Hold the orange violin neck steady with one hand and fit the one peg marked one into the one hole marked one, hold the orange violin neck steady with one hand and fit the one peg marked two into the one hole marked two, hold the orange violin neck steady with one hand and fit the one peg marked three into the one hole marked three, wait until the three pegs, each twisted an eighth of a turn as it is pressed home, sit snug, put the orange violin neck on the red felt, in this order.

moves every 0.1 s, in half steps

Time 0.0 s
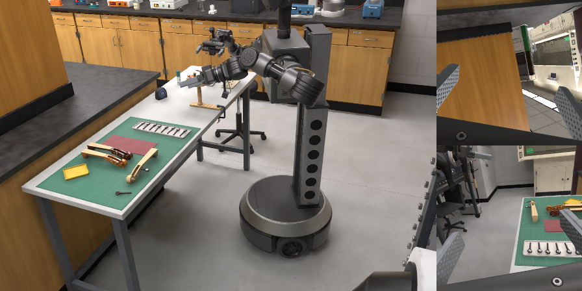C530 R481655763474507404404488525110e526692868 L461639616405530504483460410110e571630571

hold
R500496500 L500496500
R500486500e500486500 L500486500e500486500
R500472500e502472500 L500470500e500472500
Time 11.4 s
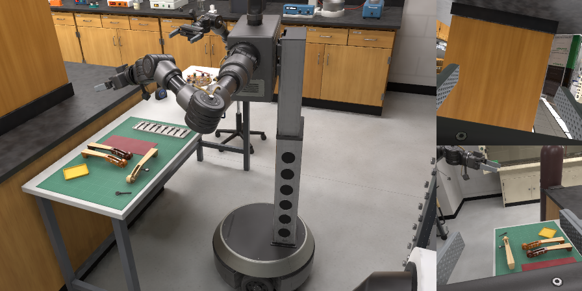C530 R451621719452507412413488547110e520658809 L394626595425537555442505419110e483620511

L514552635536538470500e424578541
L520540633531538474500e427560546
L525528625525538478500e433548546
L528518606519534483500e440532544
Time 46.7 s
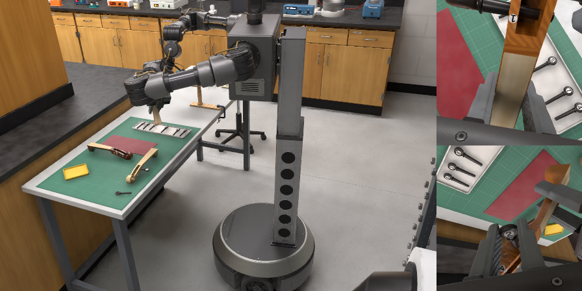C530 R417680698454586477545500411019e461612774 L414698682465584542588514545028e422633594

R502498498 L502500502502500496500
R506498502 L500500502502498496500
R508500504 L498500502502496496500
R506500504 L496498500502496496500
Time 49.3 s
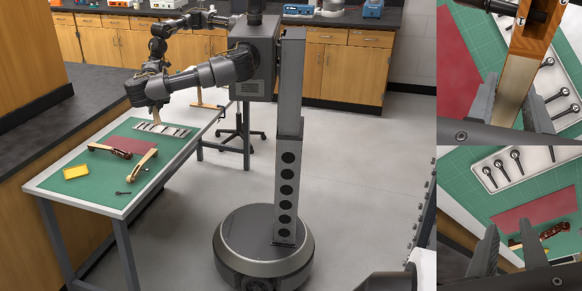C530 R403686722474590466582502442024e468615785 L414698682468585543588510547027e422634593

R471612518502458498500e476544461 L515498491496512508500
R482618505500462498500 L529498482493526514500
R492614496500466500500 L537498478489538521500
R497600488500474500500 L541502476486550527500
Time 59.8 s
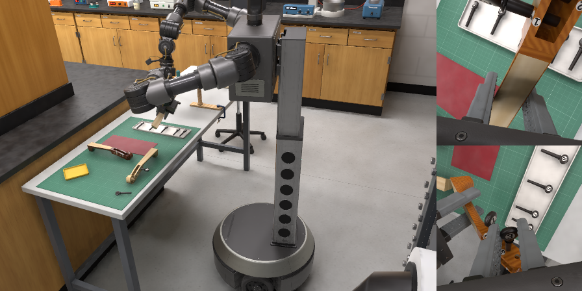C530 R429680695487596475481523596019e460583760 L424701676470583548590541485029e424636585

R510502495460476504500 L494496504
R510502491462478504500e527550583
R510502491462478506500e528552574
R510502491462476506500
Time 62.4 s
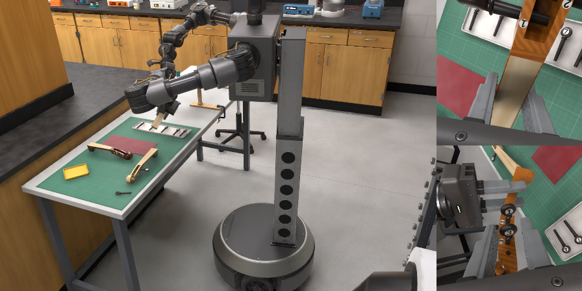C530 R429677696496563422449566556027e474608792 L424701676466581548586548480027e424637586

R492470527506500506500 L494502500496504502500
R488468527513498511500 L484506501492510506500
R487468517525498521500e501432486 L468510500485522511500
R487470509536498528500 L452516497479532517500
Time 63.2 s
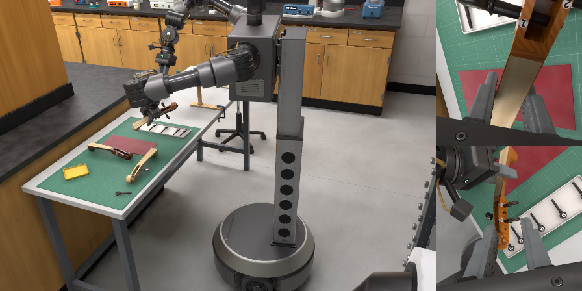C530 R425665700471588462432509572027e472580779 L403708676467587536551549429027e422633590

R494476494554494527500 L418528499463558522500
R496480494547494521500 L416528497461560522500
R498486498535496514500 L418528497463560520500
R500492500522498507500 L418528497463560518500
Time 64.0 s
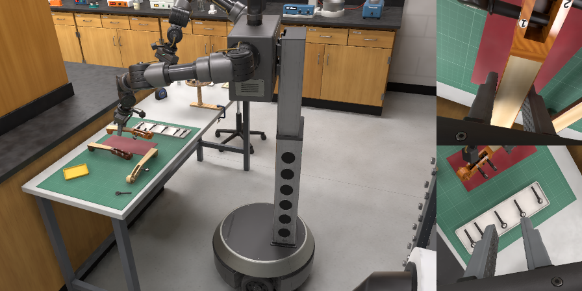C530 R424661699459590490430476567027e469564755 L371721675468593517470507405027e422628614

L470542498484524505500
L482540499492514502500
L494534498
L500526500
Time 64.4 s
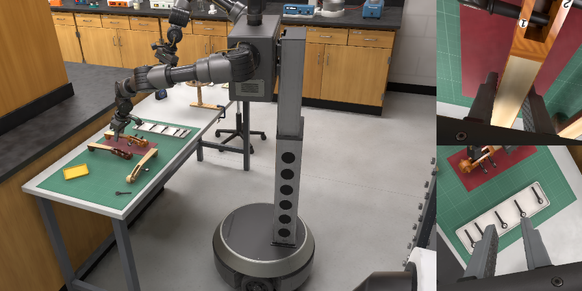C530 R424661699459591490430476567027e468564755 L367729674468593515461502408027e424633622

L502516500
L502510500498500500500
hold
hold
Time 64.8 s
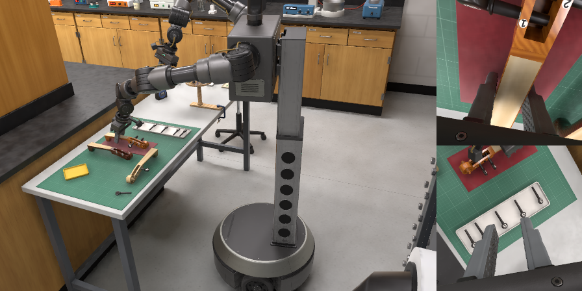C530 R424661699459590490430476567027e468564755 L368731675468594515461501408027e425635623

hold
L500500500500500500528
hold
hold
hold
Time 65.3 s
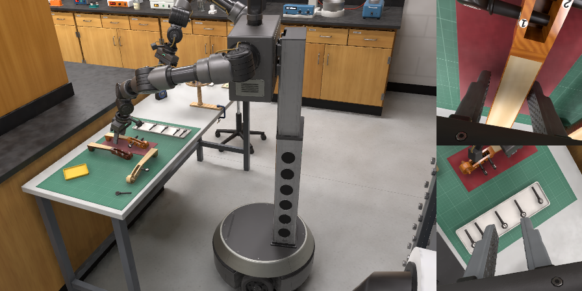C530 R424661699459591490430476567027e468564755 L368731675468594515461501408050e425635623

hold
hold
L502496498
L504488498
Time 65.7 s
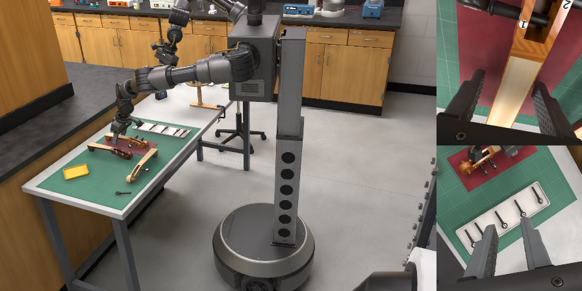C530 R424661699459591490430476567027e468564755 L368731674468594515461501408055e425635623

L508476496
L512464493
L516450493e488452469
L518434493
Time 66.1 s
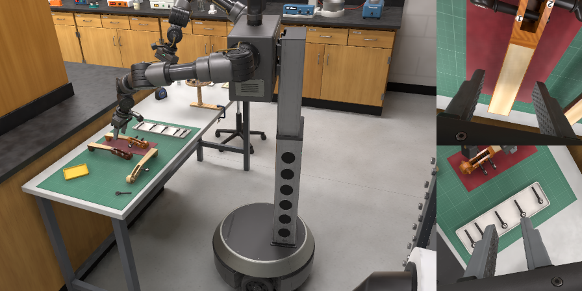C530 R424661699459591490430476567027e468564755 L370722673467593515461501408055e423629618

L518428493
L516424493
L514436493
L508454496
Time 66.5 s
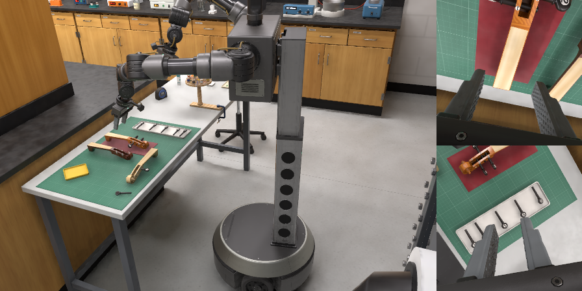C530 R424661699459590490430476567027e468564755 L374708672467593515461501408055e421618612

L506476498
L502490500
hold
hold
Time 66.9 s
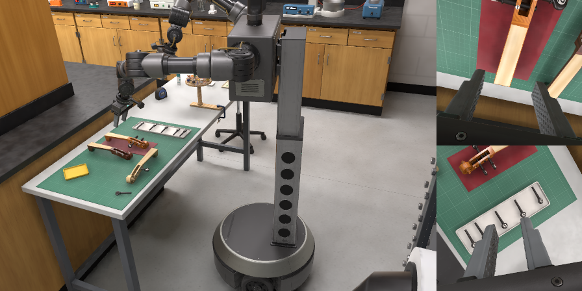C530 R424661699459591490430476567027e468564755 L374706672468593515461501408055e421615611

hold
hold
hold
hold
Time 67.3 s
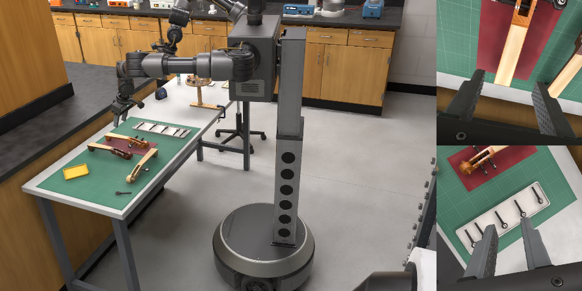C530 R424661699459590490430476567027e468564755 L374706672468594515461501408055e421615611

hold
hold
hold
hold
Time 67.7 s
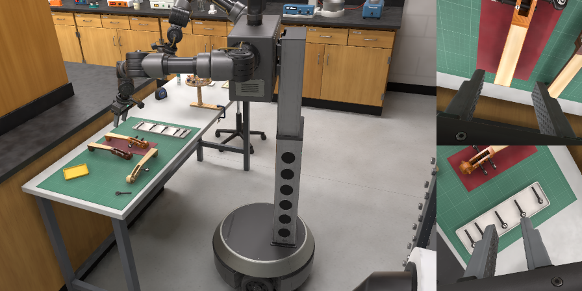C530 R424661699459591490430476567027e468564755 L374706672468594515461501408055e421615611

hold
hold
hold
hold
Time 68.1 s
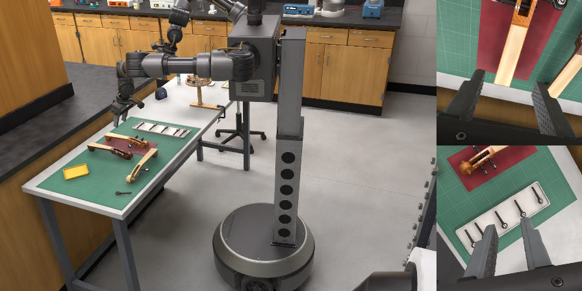C530 R424661699459591490430476567027e468564755 L374706672468594515461501408055e421615611

done
